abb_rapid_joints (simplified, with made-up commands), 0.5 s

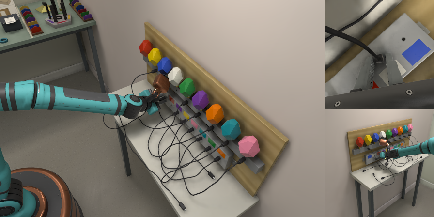R joints -11 8 110 88 24 -67, 840 249 898, 70 56 -45, -32 80 50, 22. Camera 682 -624 1761, 13 68 -72, 98 -18 0
MoveAbsJ [-11.3,8.1,110.2,87.9,24.4,-66.8], v10, fine, tool0;
g_MoveTo 22.4;

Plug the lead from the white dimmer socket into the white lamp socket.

MoveAbsJ [-10.4,5.3,111.3,84.4,24.5,-63.5], v60, fine, tool0;
